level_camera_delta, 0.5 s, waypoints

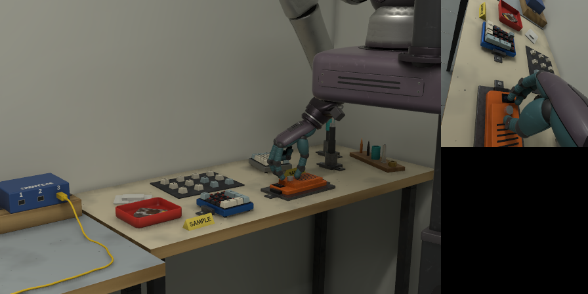R 174 443 1543, -1 100 1, -98 -1 -18, 26, tips 15 26 124, 24 67 125, 6 67 125, -10 40 66, -21 39 60. Base. Camera 1311, 0 24 97, 100 0 0

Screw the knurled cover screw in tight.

R503501502501346498499t500500500i499501500m500501500r500500500l500500500 B500500500
